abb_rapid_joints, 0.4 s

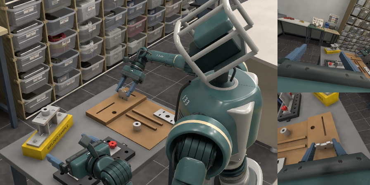R joints 45 54 -36 42 -68 84 -96, 522 -458 57, 29 70 -66, 92 -38 0, 55. L joints 7 34 43 139 -100 81 -5, 395 318 363, 87 -46 -18, -46 -89 3, 110. Torso joints 419. Base. Camera -78 1122 1124, 27 -80 -54, -95 -31 0
T_ROB_R: MoveAbsJ [45.3,54.4,-36.4,41.8,-67.6,84.3,-96.4], vmax, fine, tool0;
T_ROB_R: g_MoveTo 55.3;
T_ROB_L: MoveAbsJ [7.5,33.9,43.4,139.5,-99.8,80.8,-5.2], vmax, fine, tool0;
T_ROB_L: g_MoveTo 110.0;
Set_torso [418.7];
Set_base [0.0,0.0,0.0];

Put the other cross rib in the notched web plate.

T_ROB_R: MoveAbsJ [45.3,55.5,-36.2,43.9,-67.3,84.5,-94.8], vmax, fine, tool0;
T_ROB_R: g_MoveTo 44.9;
T_ROB_L: MoveAbsJ [7.5,33.9,43.5,139.5,-99.8,80.8,-5.2], vmax, fine, tool0;
Set_base [-0.1,-0.2,0.0];
